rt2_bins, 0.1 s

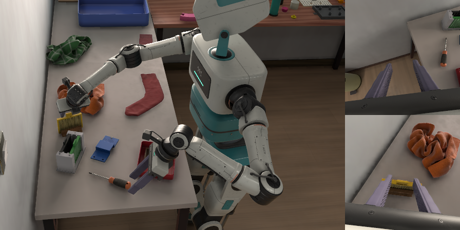R 628 -269 113, 11 -57 -81, -98 -18 0, 54. L 483 335 276, 52 -16 -84, -30 -95 0, 54. Base. Camera 732 1296 1403, -27 -72 -64, -95 30 7

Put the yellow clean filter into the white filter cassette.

0 128 128 128 128 128 128 226 128 128 128 128 128 128 148 128 128 128
